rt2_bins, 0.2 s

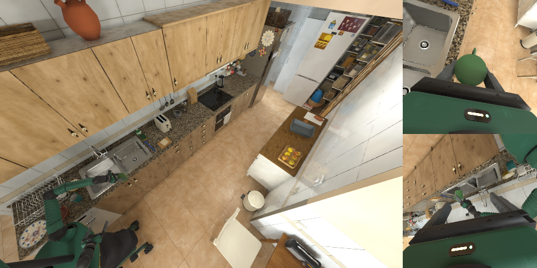R 328 -3 381, 31 78 -55, -92 39 4, 110. L 622 359 217, 57 2 -82, 4 -100 0, 70. Base. Camera 874 -635 1690, 43 43 -80, 71 -70 0

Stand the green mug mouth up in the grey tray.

0 128 128 128 128 128 128 0 128 128 128 128 128 128 116 182 126 128
